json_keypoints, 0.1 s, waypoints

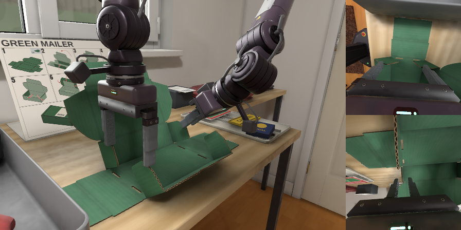R 435 -100 81, 74 -1 -68, 1 100 0, 25. L 407 113 84, -3 1 -100, 100 -1 -3, 110. Base. Camera 79 354 276, 64 -70 -30, -73 -68 4
{"right": {"points": [347.0, -99.4, 162.0, 435.2, -122.7, 80.8, 435.5, -77.5, 80.8]}, "left": {"points": [411.0, 112.5, 204.0, 472.1, 112.5, 82.1, 342.6, 113.8, 86.1]}, "base": [0.0, 0.0, 0.000]}

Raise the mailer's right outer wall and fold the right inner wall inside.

{"right": {"points": [360.5, -117.5, 173.5, 436.9, -128.6, 81.2, 437.1, -108.4, 81.1]}, "left": {"points": [417.3, 113.0, 193.6, 456.7, 113.3, 71.6, 366.9, 114.2, 75.8]}, "base": [0.2, 0.2, 0.000]}
